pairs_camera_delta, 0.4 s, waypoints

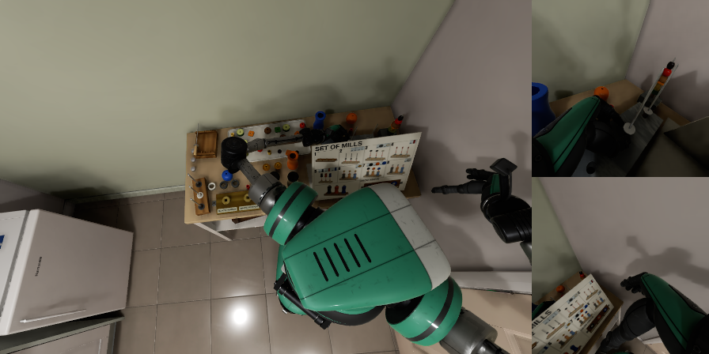R 489 12 628, -25 -10 96, 91 -37 19, 96, tips 15 -12 123, 21 106 124, 4 106 125, -13 107 122, -28 104 102. L 371 -165 1121, 77 49 41, -40 87 -29, 9, tips 16 -30 124, 16 -64 125, 7 -44 66, -10 -41 59, -21 -40 53. Base. Camera 1070, -9 -36 -93

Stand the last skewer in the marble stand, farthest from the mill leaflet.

R: position x=+0 y=+0 z=+0 thumb thumb_x=+0 thumb_y=+0 thumb_z=+0 | L: position x=-128 y=-14 z=-83 rotation rx=-17.4 ry=-11.7 rz=-5.2 grip=+11 thumb thumb_x=-1 thumb_y=+8 thumb_z=+0 index index_x=-1 index_y=-8 index_z=+0 middle middle_x=-1 middle_y=+0 middle_z=+8 ring ring_x=+0 ring_y=+2 ring_z=+6 little little_x=+1 little_y=+2 little_z=+5 | base forward=+0 left=+0 turn_left=+0.0
